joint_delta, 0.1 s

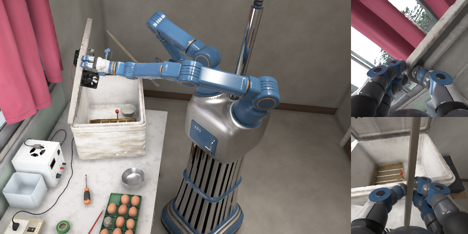R joints 72 51 -41 126 -57 -90 107, 73 -577 373, 67 -51 -54, -66 -74 -11, 3, tips 0 -14 115, 15 13 118, -16 11 119. L joints -43 88 27 49 6 -38 -3, 525 -487 659, 70 -71 8, -44 -51 -73, 7, tips 0 16 114, 15 -13 116, -15 -14 116. Torso joints 434. Camera 1001 630 1357, -53 -54 -65, -75 65 7

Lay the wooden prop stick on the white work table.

R524528475479439458423497t500516489i500483487m500479485 L501499500502500499500493t500496498i500502499m500502499
